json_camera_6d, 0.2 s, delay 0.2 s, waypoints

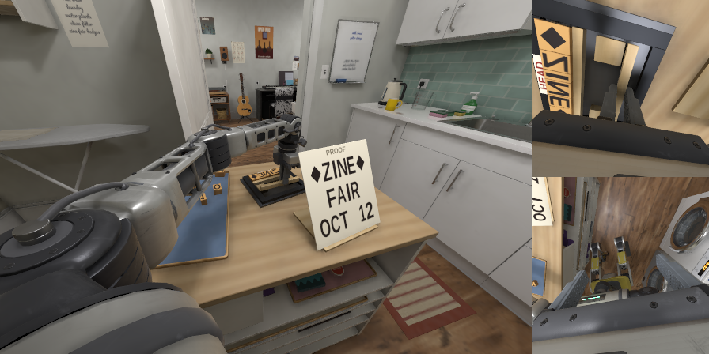R 299 -2 -25, 0 85 52, 71 37 -60, 110. L 69 11 678, -4 86 50, 47 46 -75, 13. Base. Head 45 32. Camera 415, 0 -85 -52
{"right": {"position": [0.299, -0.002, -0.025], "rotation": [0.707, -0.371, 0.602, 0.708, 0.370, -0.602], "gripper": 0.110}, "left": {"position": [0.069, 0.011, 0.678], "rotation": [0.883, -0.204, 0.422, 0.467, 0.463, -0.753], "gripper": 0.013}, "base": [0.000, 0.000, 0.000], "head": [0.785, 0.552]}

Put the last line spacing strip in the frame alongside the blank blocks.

{"right": {"position": [0.299, -0.002, -0.026], "rotation": [0.707, -0.371, 0.602, 0.708, 0.370, -0.602], "gripper": 0.110}, "left": {"position": [0.069, 0.018, 0.682], "rotation": [0.880, -0.206, 0.427, 0.472, 0.459, -0.753], "gripper": 0.009}, "base": [0.000, 0.000, 0.000], "head": [0.772, 0.546]}
